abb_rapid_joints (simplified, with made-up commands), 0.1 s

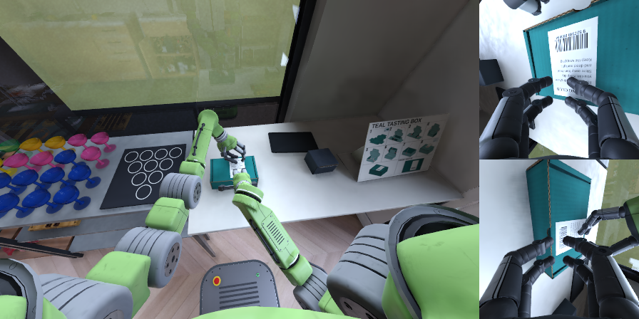R joints -32 -34 47 106 6 -93 56, 481 -54 866, 71 1 -70, 70 1 71, 14, tips 18 -16 146, 18 14 146, -18 14 146, -18 -15 147. L joints -14 37 30 32 72 -121 -40, 607 -67 854, -12 -48 -87, 15 85 -50, 21, tips 18 19 147, 18 -18 147, -18 -18 147, -18 18 147. Torso joints 641. Base. Head -7 52. Camera 104 -10 1481, 62 -7 -78, -12 -99 0
T_ROB_R: MoveAbsJ [-32.3,-34.4,46.6,105.5,5.5,-92.8,55.7], v10, fine, tool0;
T_ROB_R: g_MoveTo 13.6;
T_ROB_R: Set_thumb [18.2,-15.8,146.4];
T_ROB_R: Set_index [18.4,13.9,146.3];
T_ROB_R: Set_middle [-18.4,13.8,146.3];
T_ROB_R: Set_ring [-18.4,-15.1,146.6];
T_ROB_L: MoveAbsJ [-14.3,36.8,30.4,31.7,71.6,-120.7,-40.3], v10, fine, tool0;
T_ROB_L: g_MoveTo 21.5;
T_ROB_L: Set_thumb [18.3,19.2,146.7];
T_ROB_L: Set_index [18.4,-18.2,146.5];
T_ROB_L: Set_middle [-18.4,-17.8,146.7];
T_ROB_L: Set_ring [-18.4,18.2,146.5];
Set_torso [640.9];
Set_base [0.0,0.0,0.0];
Set_head [-6.8,51.7];

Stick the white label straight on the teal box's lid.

T_ROB_R: MoveAbsJ [-34.1,-36.7,47.5,107.6,5.2,-94.7,57.8], v150, fine, tool0;
T_ROB_R: g_MoveTo 24.4;
T_ROB_R: Set_thumb [18.2,-20.4,146.7];
T_ROB_R: Set_index [18.4,20.1,146.8];
T_ROB_R: Set_middle [-18.4,20.9,146.9];
T_ROB_R: Set_ring [-18.4,-20.7,146.7];
T_ROB_L: MoveAbsJ [-14.2,37.3,28.8,31.1,71.0,-119.9,-41.2], v80, fine, tool0;
T_ROB_L: g_MoveTo 30.1;
T_ROB_L: Set_thumb [18.3,27.2,148.7];
T_ROB_L: Set_middle [-18.4,-18.3,146.6];
T_ROB_L: Set_ring [-18.4,39.8,150.2];
Set_base [-0.1,0.0,0.0];
Set_head [-6.7,51.7];
